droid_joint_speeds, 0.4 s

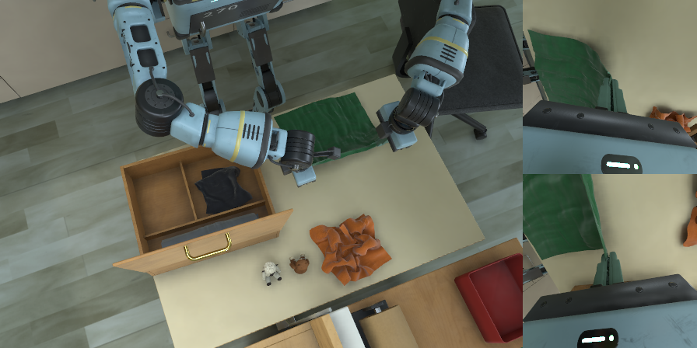R joints 119 9 -104 73 104 -73 -28, 544 8 871, -8 14 -99, 100 -1 -8, 2. L joints 126 42 -110 88 107 -75 132, 544 238 887, -10 -13 -99, 100 -1 -10, 2. Torso joints 403. Base. Camera 902 -242 2017, -31 13 -94, 35 94 1

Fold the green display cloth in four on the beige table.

[-0.17, -0.27, -0.08, -0.68, -0.10, 0.18, -0.39, 1.00, -0.22, -0.22, 0.01, -0.52, -0.12, 0.24, -0.28, 0.98, 0.002, 0.000, 0.000, 0.000]
